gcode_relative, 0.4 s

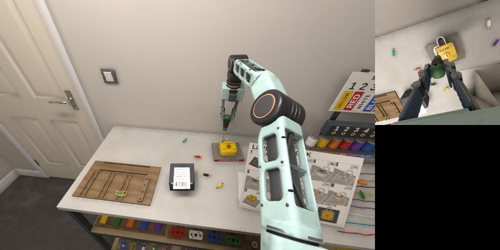R 722 33 251, 3 0 -100, -1 -100 0, 31. Base. Camera 5 146 774, 77 10 -63, 13 -99 0

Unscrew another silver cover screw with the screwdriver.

G91 G1 X-0.3 Y-0.2 Z0.1 A-1.2 B0.1 C46.0 S0.4
